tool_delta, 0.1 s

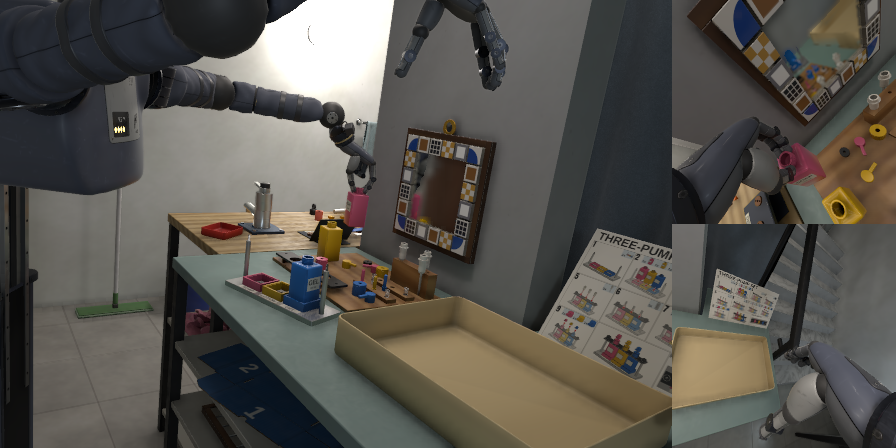R 142 -51 750, 0 100 0, 100 0 -2, 96, tips 15 -12 123, 21 106 124, 4 106 125, -13 107 122, -28 104 102. L 95 238 1539, 0 100 0, -94 0 -34, 16, tips 15 -32 123, 23 -64 125, 5 -63 124, -10 -41 57, -21 -41 52. Base. Camera 456, 3 22 97, 99 -12 0

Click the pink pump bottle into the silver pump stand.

R500500500 L506509478500500519485t502482493i498511496m500509496r500499499l500500500 B500500500
